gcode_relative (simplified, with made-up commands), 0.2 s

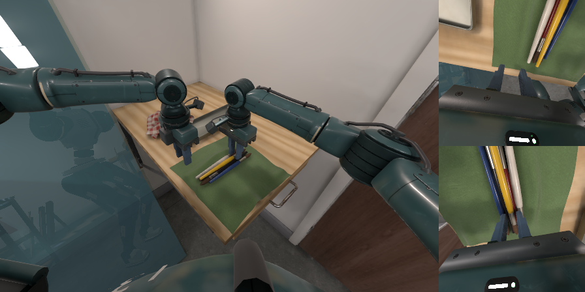R 524 16 852, -1 -1 -100, 63 77 -1, 20. L 447 164 892, 0 0 -100, -64 -77 0, 31. Base. Head 8 42. Camera 112 12 1250, 74 10 -67, 14 -99 0

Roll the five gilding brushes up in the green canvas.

T1 G91 G1 X0.5 Y0.0 Z8.8 A0.0 B0.0 C0.0 S23.3
